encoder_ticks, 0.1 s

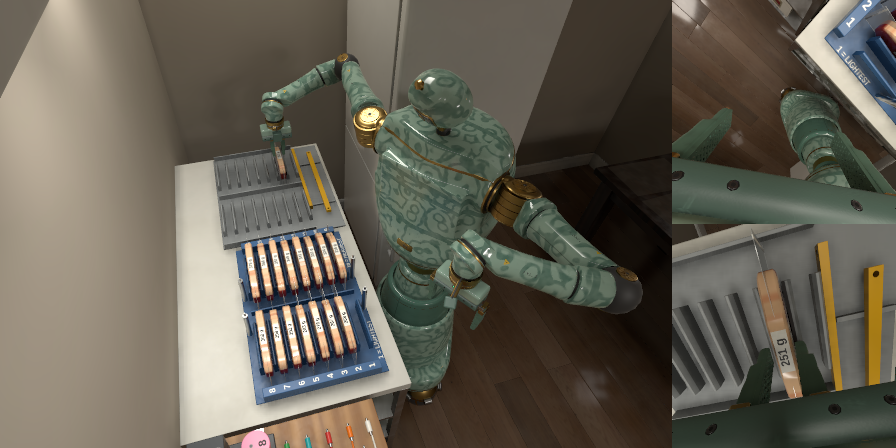R joints 80 128 -99 103 -108 80 -108, 118 -649 95, 0 0 -100, -86 51 0, 26. L joints 112 68 -90 131 146 -120 105, 343 276 245, 0 0 -100, 0 -100 0, 110. Torso joints 370. Base. Camera 940 475 1131, -49 -48 -72, -70 71 0
2958,3503,927,3224,821,2960,816,26,3323,2820,1020,3539,3704,684,3243,110,370,0,0,2048

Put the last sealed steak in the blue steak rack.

2984,3490,880,3214,811,2929,830,26,3323,2820,1020,3540,3704,683,3243,110,370,0,0,2048
